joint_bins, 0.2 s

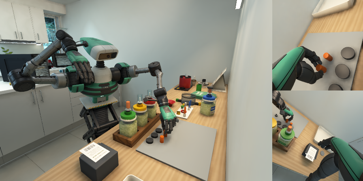R joints 116 70 -57 118 -84 98 -146, 424 -240 366, 0 -1 -100, 96 27 0, 96, tips 15 -12 123, 21 106 124, 4 106 125, -13 107 122, -28 104 102. L joints 116 32 -120 82 82 -38 39, 660 109 57, 1 1 -100, -94 35 -1, 15, tips 15 -33 124, 24 -63 125, 7 -63 125, -10 -40 62, -21 -40 56. Torso joints 191. Base. Camera 1115 -442 491, -77 58 -27, 61 79 -1

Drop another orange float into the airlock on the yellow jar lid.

129 127 129 127 128 129 128 255 128 128 128 128 128 128 128 128 128 128 128 128 128 128 128 143 133 129 138 141 120 119 1 128 128 128 128 128 128 128 128 128 128 128 127 128 128 127 127 128 128 128
